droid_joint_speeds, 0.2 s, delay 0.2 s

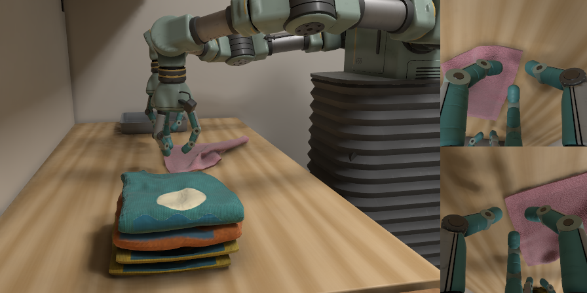R joints 80 10 -68 47 112 -116 -65, 652 -96 64, 0 11 -99, -74 66 7, 34, tips 0 -25 147, 22 12 147, -21 13 147. L joints 97 16 -114 55 -92 86 57, 644 137 64, 0 -10 -100, 66 75 -7, 34, tips 0 25 147, 21 -12 147, -22 -13 147. Torso joints 263. Base. Camera 705 1041 289, -18 -95 -24, -98 18 0

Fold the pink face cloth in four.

[-0.07, -0.01, 0.00, -0.03, -0.09, 0.09, -0.07, 0.76, 0.000, 0.000, 0.000, 0.000, 0.000, 0.000, 0.000, 0.000, 0.000, -0.07, -0.01, 0.00, -0.02, -0.01, -0.06, 0.06, 0.76, 0.000, 0.000, 0.000, 0.000, 0.000, 0.000, 0.000, 0.000, 0.000, 0.000, 0.000, 0.000, 0.00]
